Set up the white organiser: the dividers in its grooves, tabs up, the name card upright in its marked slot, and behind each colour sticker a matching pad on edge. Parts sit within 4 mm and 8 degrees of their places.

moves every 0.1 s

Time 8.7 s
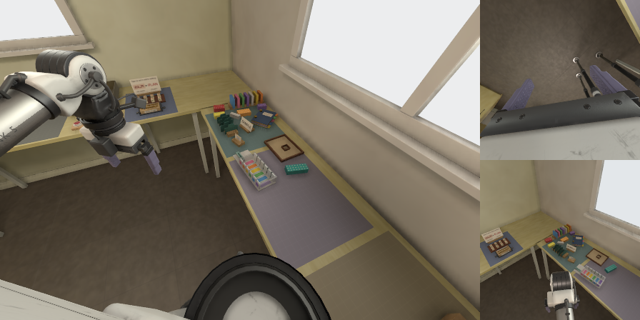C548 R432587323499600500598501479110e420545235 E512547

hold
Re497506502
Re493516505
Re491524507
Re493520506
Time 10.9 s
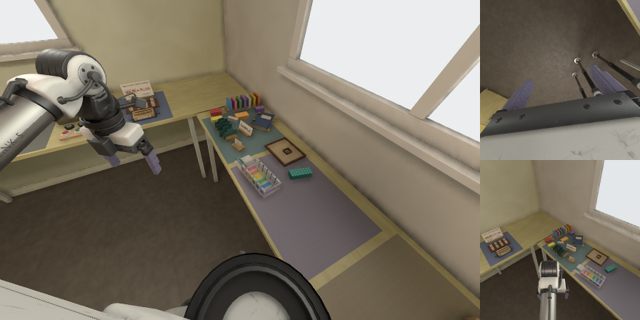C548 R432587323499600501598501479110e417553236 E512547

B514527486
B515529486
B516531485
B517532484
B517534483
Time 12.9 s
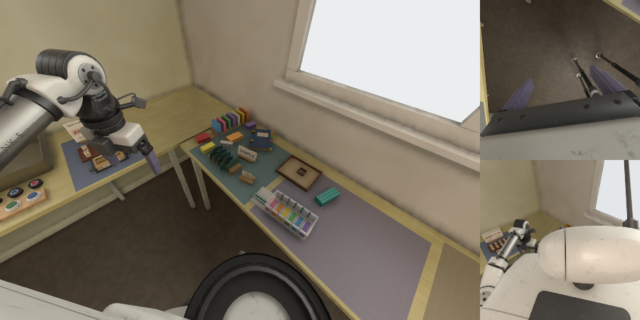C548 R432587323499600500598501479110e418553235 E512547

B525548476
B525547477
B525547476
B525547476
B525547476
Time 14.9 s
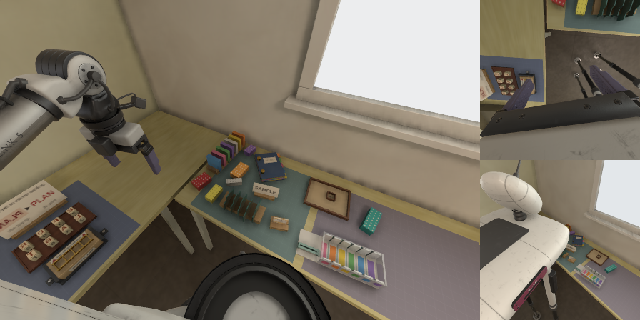C548 R432587323499600500598501479110e417553237 E512547

B515530486
B514528486
B513526487
B513524488
B512522489
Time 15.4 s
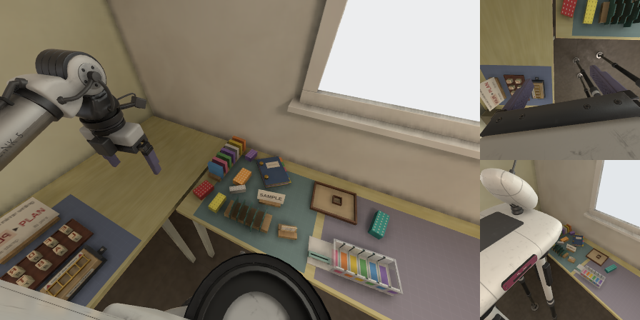C548 R432587323499600500598501479110e417553237 E512547

B510520490
B509518491
B508516492
B507514493
B506512494
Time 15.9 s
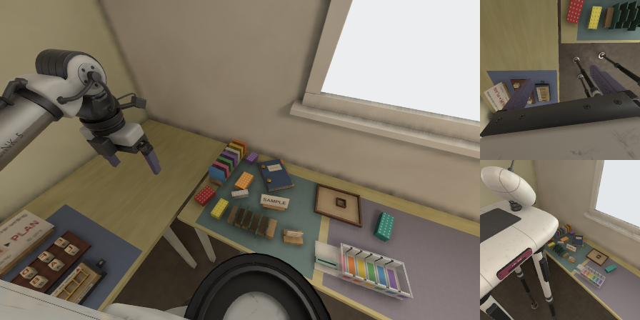C548 R432587323499600500598501479110e417553237 E512547

B505510495
B504507496
B503505498
hold
B500501500
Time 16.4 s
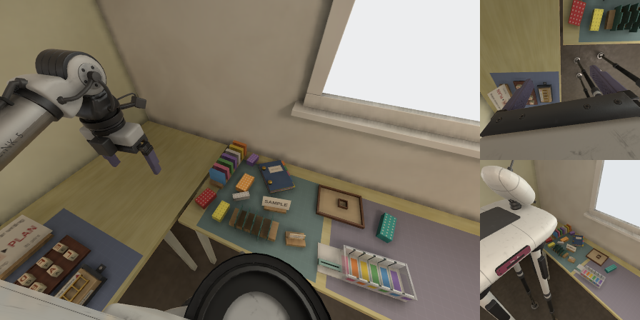C548 R432587323499600500598501479110e417553237 E512547

hold
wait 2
E499500
E486504
E458512
E425521
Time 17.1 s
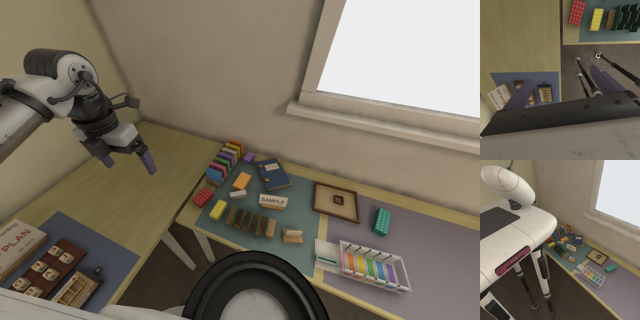C549 R427586320499600501599501484110e416552233 E509548

E400528
E394530
E409526
E441517
hold
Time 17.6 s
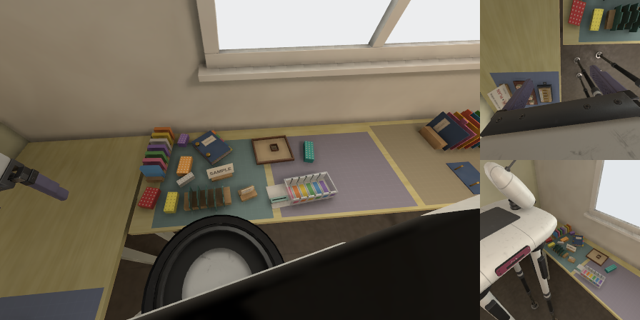C556 R395584281499600500596501529110e423550199 E483555

hold
hold
hold
hold
hold
R507504503
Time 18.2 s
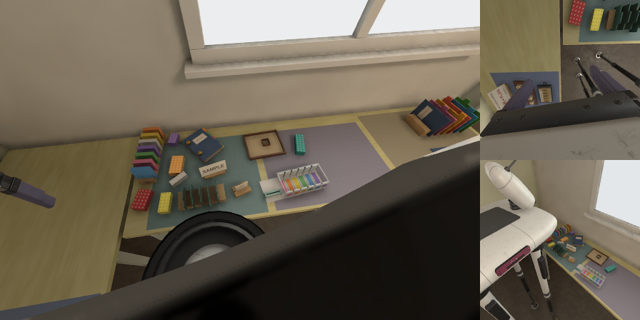C557 R392584274499600500594501535110e425549194 E480556

R516509508
R528517514500501500500
R537523519500502500495e497503502
R543526522500502500500e495502505
R545526523500502499464e492502510
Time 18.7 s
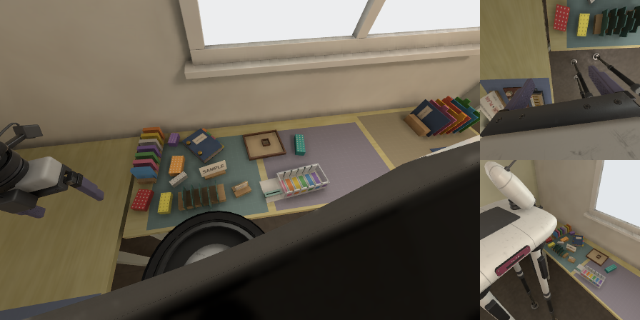C557 R409595283499600500594501533098e424551195 E480556

R545527523500503499500e490502512
R545527522500503499460
R545526522500502500461
R545527523501502500460e484501526
R545527523501503499469e483499531
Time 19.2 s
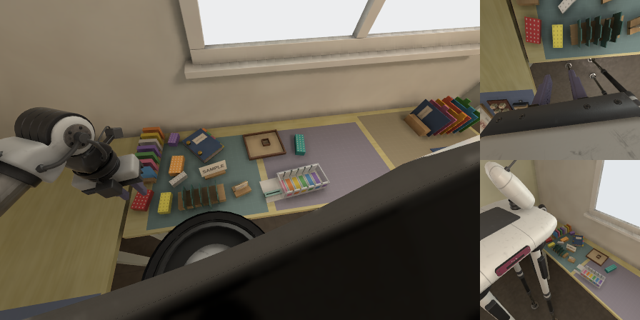C557 R433609295499600500596501528026e417552205 E480556

R545527522500503499500e482499538
R545527522500503500500e481499545
R545527523500503500500e481501551
R545527523e483500556
R545528522500502499500e487503561
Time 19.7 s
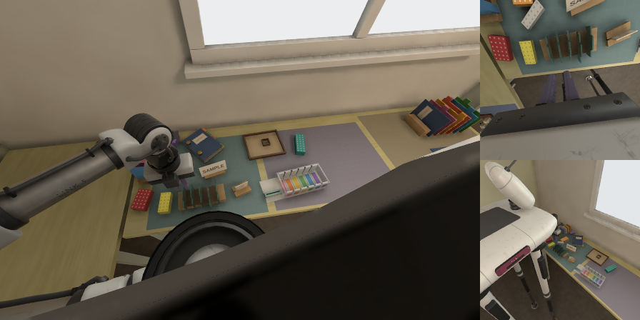C557 R454622306499600500597501524017e408551231 E480556

R544529521500502499500e490507564
R542531521500502499500e495511567
R537532519501502500500
R531532515
R521525509
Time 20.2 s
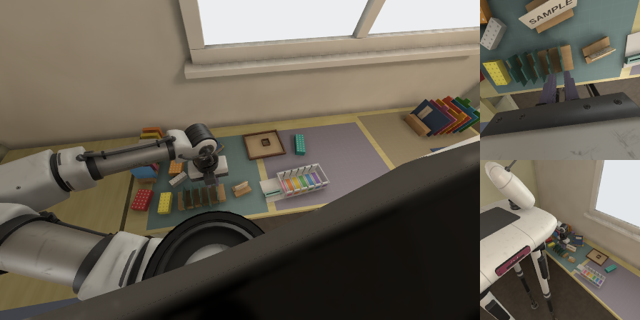C557 R476640317500600500598500521017e406557264 E480556

R510518505
R503510502500501499500
R500504501
R500501500500500500500
hold
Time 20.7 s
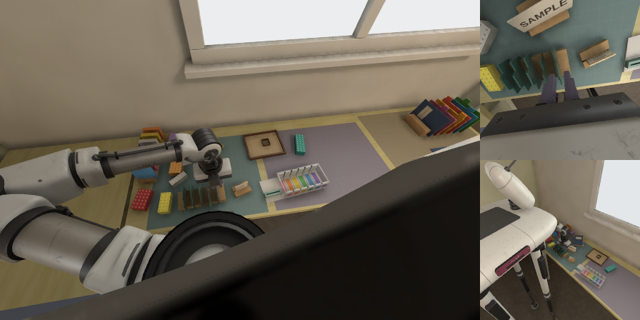C557 R478644318500600500598500521017e406561269 E480556

hold
hold
R498506500
R496512500
R497517500
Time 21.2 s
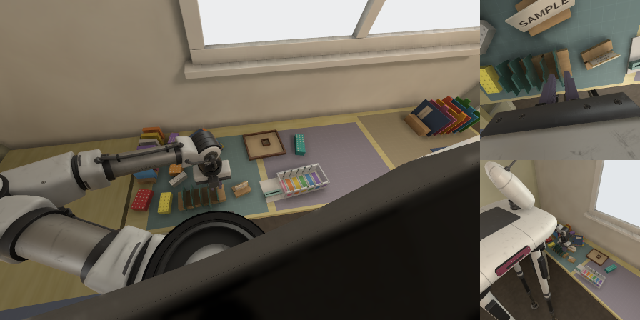C557 R477647318500600500598500521017e406562269 E480556

R499519499e500509504
R500516499e500507504
R500510500500499500500e500504503
hold
hold
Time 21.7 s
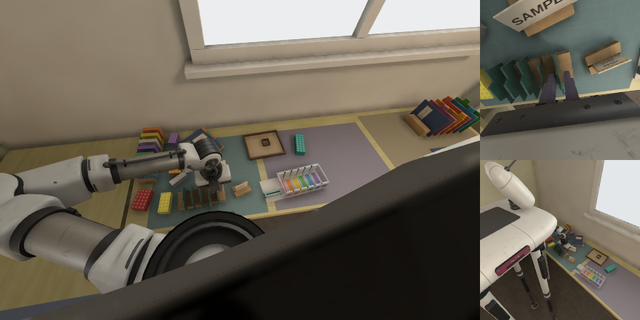C557 R476653318500600500598500521017e406566270 E480556

hold
R500500500500500500495
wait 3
R500500500500500500497
hold
R500500500500500500497
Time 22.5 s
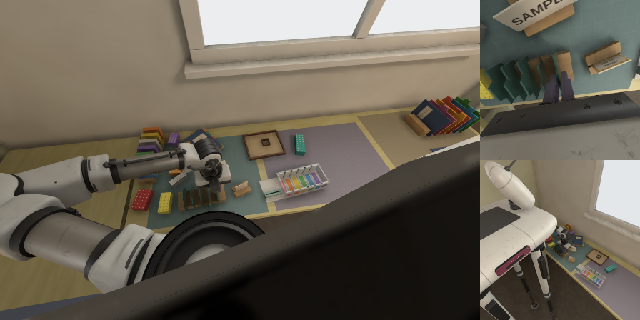C557 R477653318500600500598500521007e406566270 E480556

hold
hold
hold
R500500500500500500497
hold
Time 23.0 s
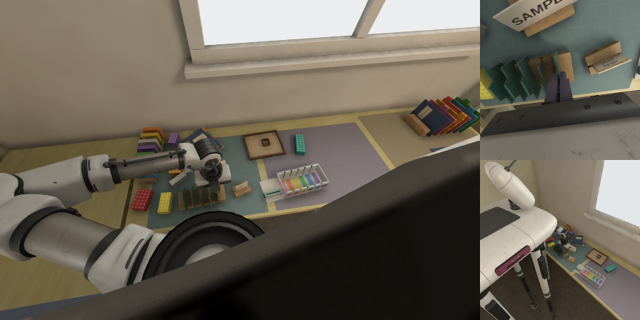C557 R477653318500600500598500521003e406566270 E480556

hold
R500492500500500500504
R500484500
R501475501
R507471501
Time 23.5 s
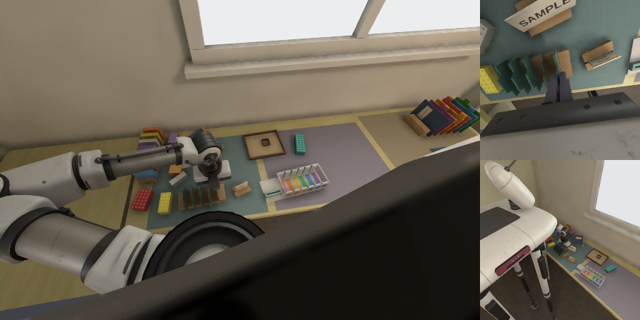C557 R477645318500600500598500522003e406562269 E480556

R522474503
R537480506e513491539
R547487508e521493554
R551491508e528497559
R553494507500499500500e531501559
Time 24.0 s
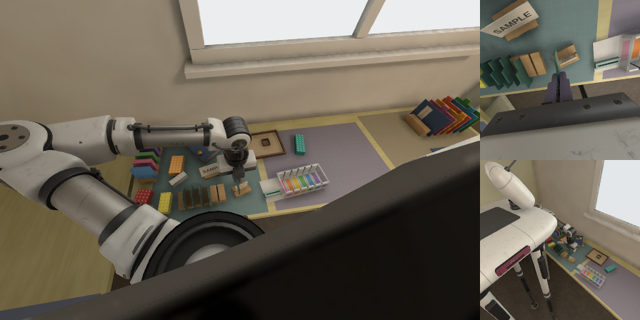C557 R499637321500600500598500522003e414558289 E480556

R553496508e536502557
R553498508e542502554
R553498508500499500500e543502549
R553497508e546502544
R553497508e547501539
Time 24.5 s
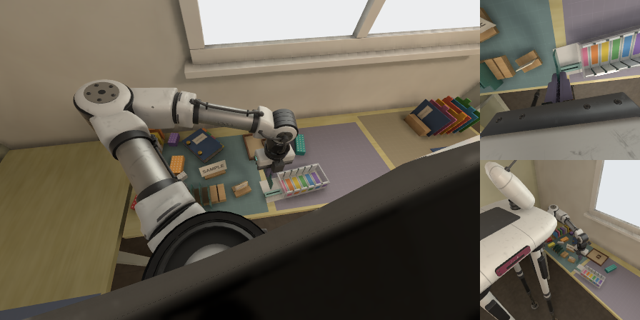C557 R524635325499600500597501523003e437558317 E480556

R553498508e550502535
R552498508500499500500e550503530
R552498508e551505526
R553499509e551504522
R553501509e551504518
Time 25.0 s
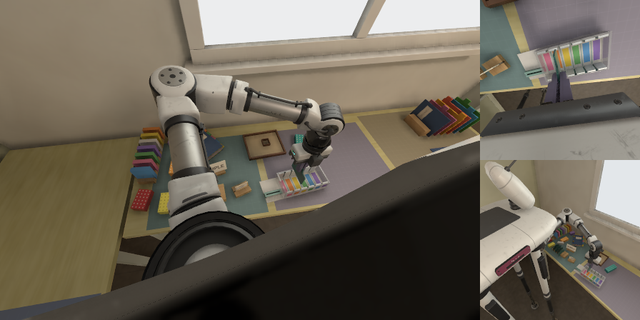C557 R555634330499600500597501524003e464560332 E480556

R552503508500499499500e550506514
R548507507e546509511
R540511506e541509507
R526514504
R512513502
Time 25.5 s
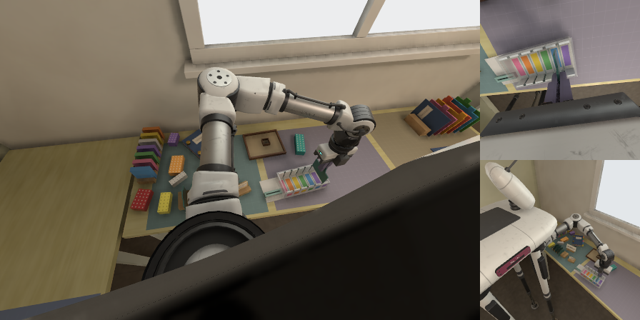C557 R575639333500600500597500525003e486564337 E480556

R504508501
R500504500
hold
hold
hold
R500501502
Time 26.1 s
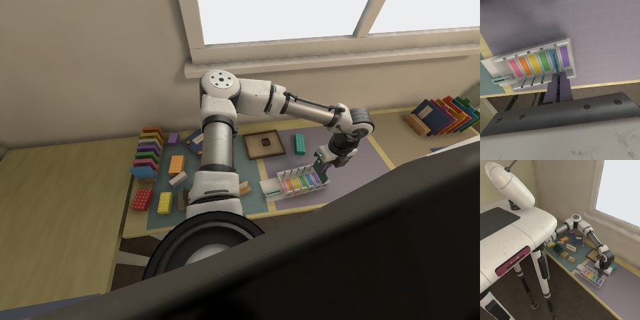C557 R576640333501600500597500525003e487565338 E480556

R500502503
R500503504500499500500
R500503505
R500504504
R500505501
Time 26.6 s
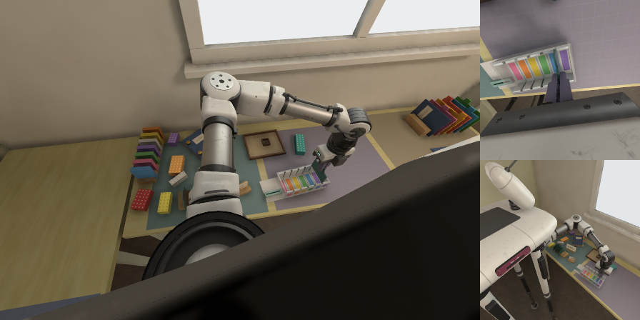C557 R576642335500600500597500526003e487567338 E480556

R500506500
R500506500
R500506500
R500506500
R500506500
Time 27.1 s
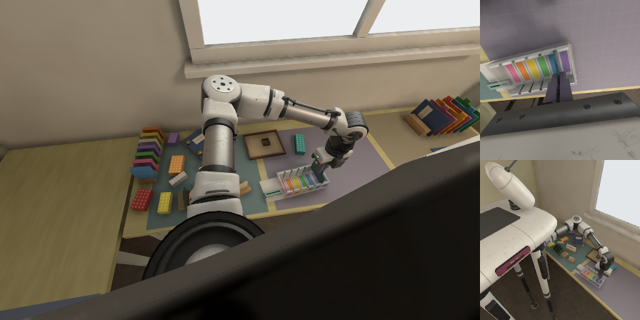C557 R576645335501600500597500526003e487568338 E480556

R500506500
R500506500
R500506500
R500506500
R500506500
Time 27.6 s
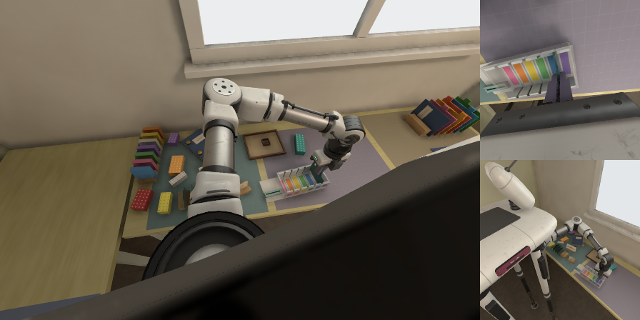C557 R576649335500600500597500526003e488570338 E480556

R500505500
R500505500
R500506500e504498500
R500506500e504498500
R500506500e503501500
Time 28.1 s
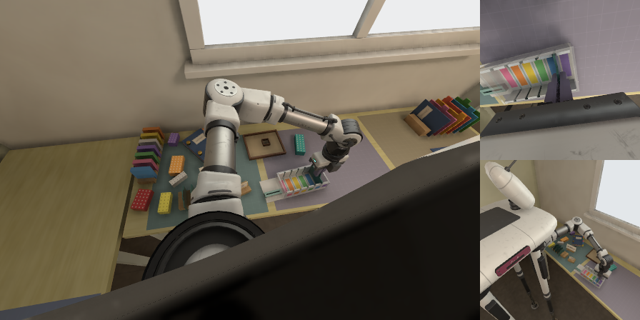C557 R576652335500600500597500526003e489571338 E480556

R500506500e502504500
R500506500e502503500
Re501503500
R500500500
hold
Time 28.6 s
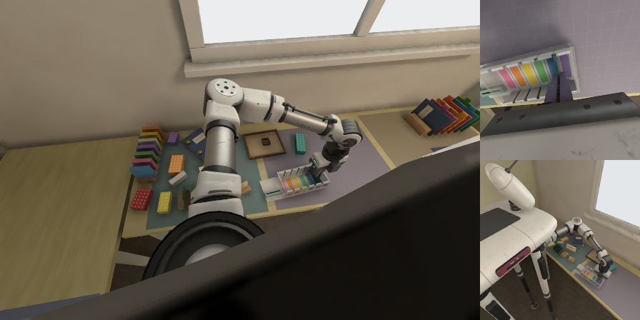C557 R576652335500600500597500526003e489571338 E480556

hold
hold
hold
hold
R500500500500500500514
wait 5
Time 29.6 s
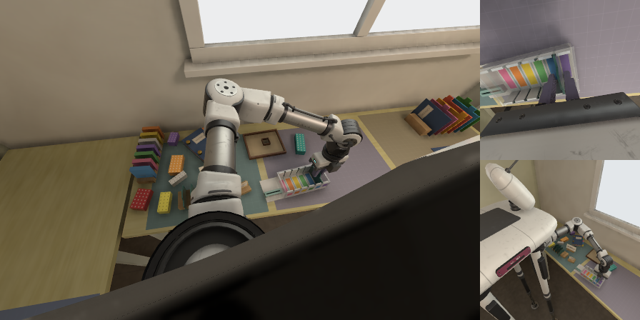C557 R576652335500600500597500526017e489571338 E480556

hold
R500495500
R500487500
R497479499
R491476498
R478478496e478482496
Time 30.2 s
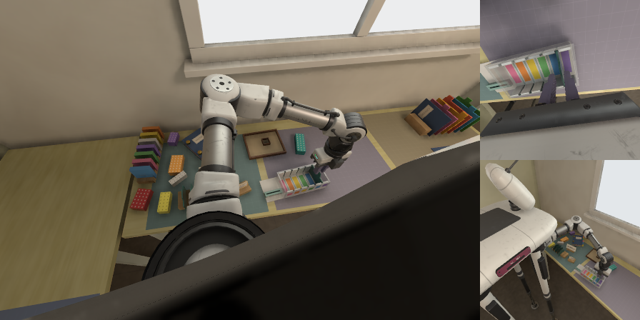C557 R575646334501600500597499526017e486567338 E480556

R462483493
R450488490500501500500
R445492489e447490485
R445495488e446489481
R445497488e446491477
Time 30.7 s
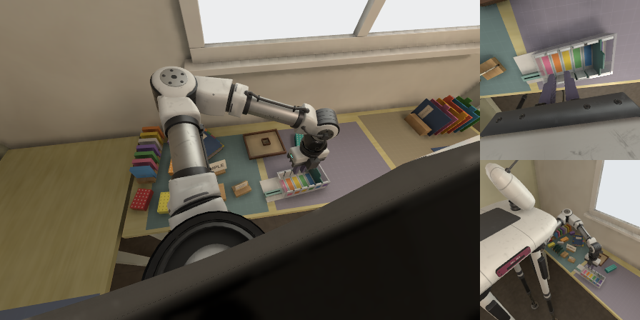C557 R552639330501600500597499525017e461560331 E480556

R445498488e447493473
R445498489500501501500e448493469
R446498489e450494465
R446498489499501500500e449494458
R445498489499501500500e451494452
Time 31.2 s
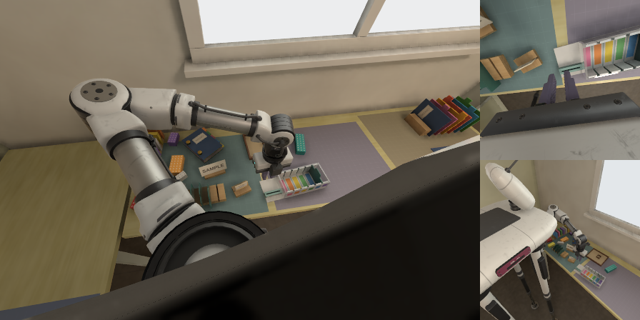C557 R520638323500600500597500524017e433557314 E480556

R445497489e454495447
R445498489500501501500e458494442
R445498489e463495438
R445500489500501500500e468495433
R445501490
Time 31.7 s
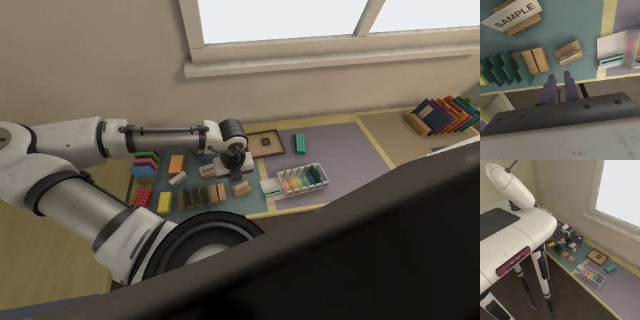C557 R491637317500600500598500522017e412554282 E480556

R448506490
R453510490
R466513492500501501500
R481514496e497503483
R492511499e498502495
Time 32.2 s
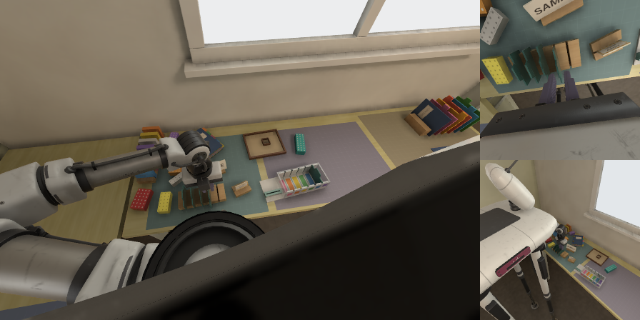C557 R471641313500600500598500521017e405556257 E480556

R498506500e499501500
R500502500e500500502
hold
hold
R500502500
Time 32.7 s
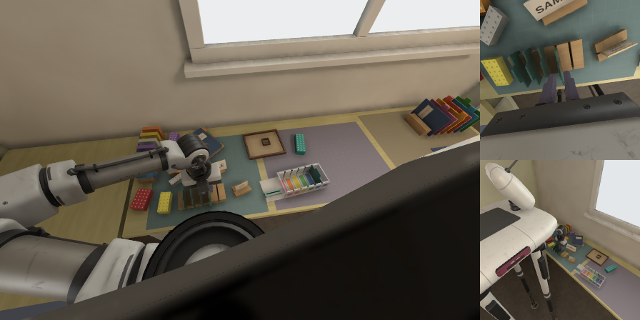C557 R470644313499600500598501521017e405557257 E480556

R501506500
R502512499
R501516500
R500518500
R500514500
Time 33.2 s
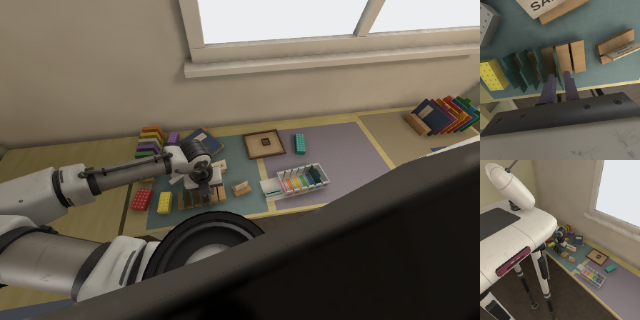C557 R470650313499600500598501521017e404561259 E480556

R500509500
R500504500
hold
hold
R500500500500500500495
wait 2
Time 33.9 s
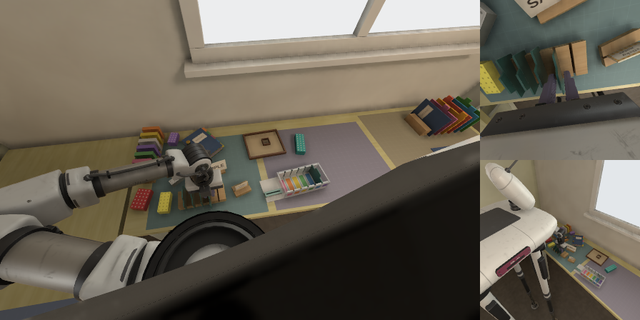C557 R470652313499600500598501521017e404563260 E480556

hold
R500500500500500500496
hold
R500500500500500500497
hold
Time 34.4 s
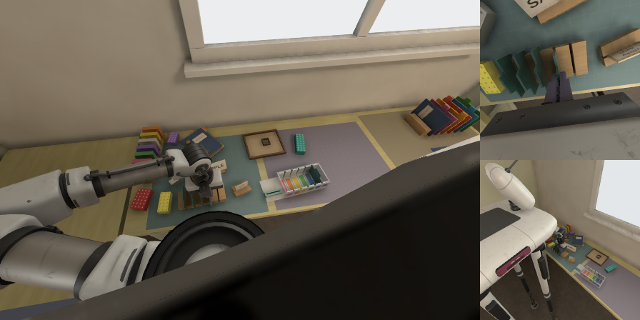C557 R470652313499600500598501521003e404563260 E480556

hold
hold
R500500500500500500497
hold
hold
R500492500500500500504
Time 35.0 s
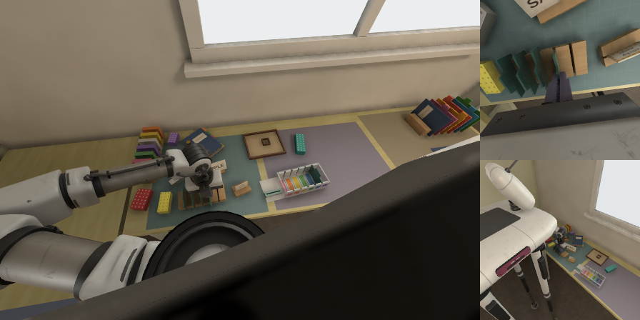C557 R470652313499600500598501521003e404563260 E480556

R501484500
R502475500e503482496
R507471502e503479499
R521473506e505485518
R536479509e509492540
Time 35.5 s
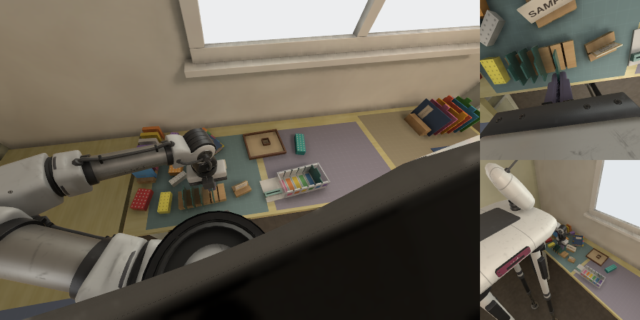C557 R476639314499600500598501521003e406555262 E480556

R547486510e514496556
R551491509500499500500e519498561
R553495509e526500564
R553496510e531501562
R553497510500499499500e537502559
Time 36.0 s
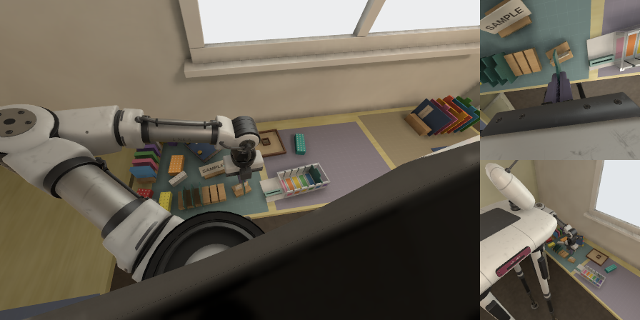C557 R503635320499600500598501522003e418554293 E480556

R552498510e540502554
R552498510500499500500e544502551
R552498511500499500500e546503546
R553497511e548503541
R553497511e550504536
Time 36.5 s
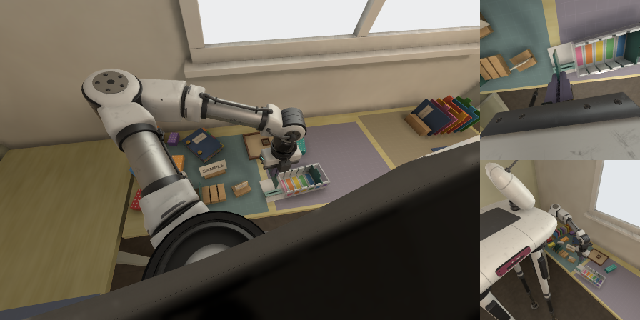C557 R531634325499600500597501524003e442555320 E480556

R552498510500499500500e550503531
R552499510e550502526
R552501511e551503522
R552503511501499499500
R548507510
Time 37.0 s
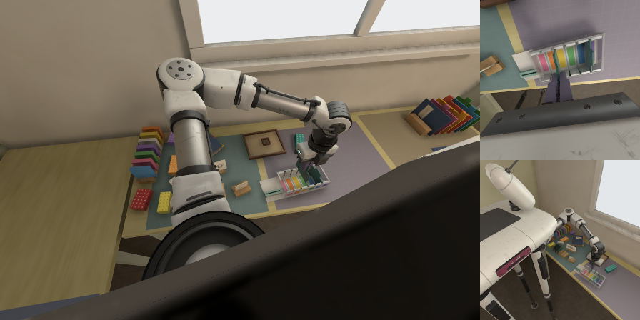C557 R559634331499600500597500525003e469557333 E480556

R540511508
R526514505500500500500
R512513503e514505503
R504508501
R501504500
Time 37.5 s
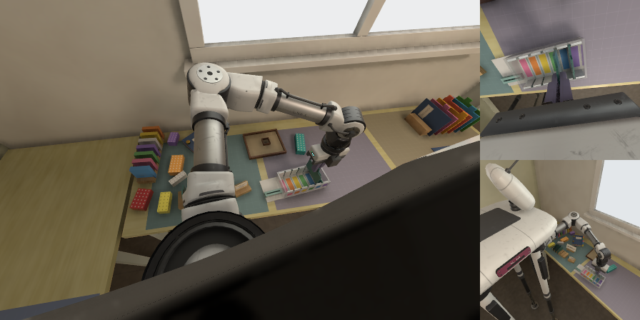C557 R569639333499600500597500526003e482561337 E480556

hold
hold
hold
R499501500
R499503500
R500505501
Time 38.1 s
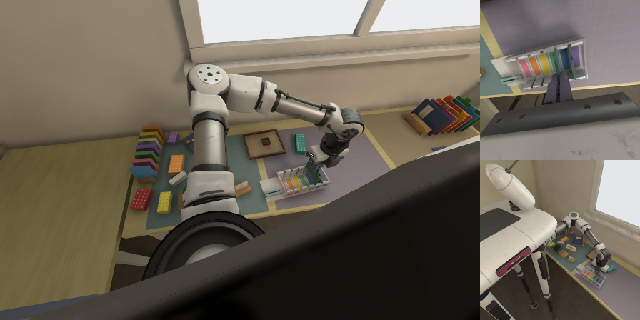C557 R569640333500600500597500526003e481562337 E480556

R500506501
R500506500
R500506499
R500506499
R500506500
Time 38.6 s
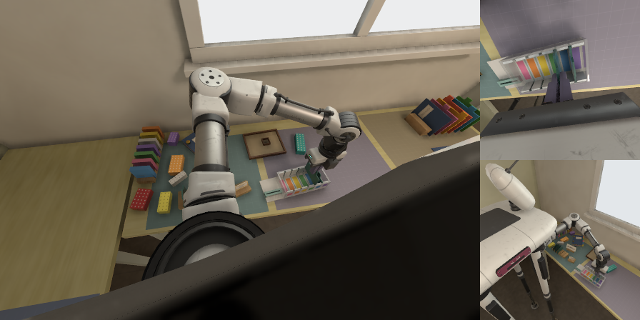C557 R569644333499600500597500526003e482563337 E480556

R500506500
R500506500
R500506500
R500506500
R500506500
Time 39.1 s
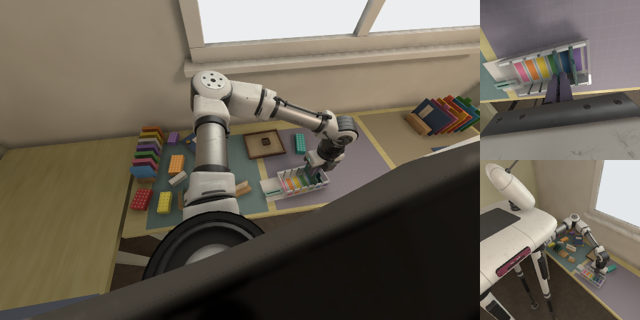C557 R569647333500600500597500526003e482566337 E480556

R500506500
R500506500
R500506500
R500505500
R500505500
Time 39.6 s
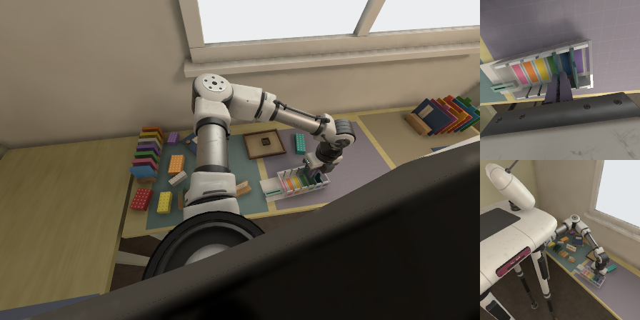C557 R569650333500600500597500526003e482567338 E480556

R500506500
R500506500e503499500
R500506500e503499500
R500504500
hold
hold
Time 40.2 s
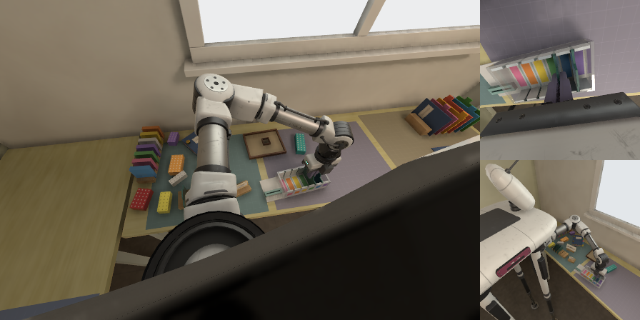C557 R569652333500600500597500526003e483568338 E480556

R500500500
hold
hold
hold
R500500500500500500514
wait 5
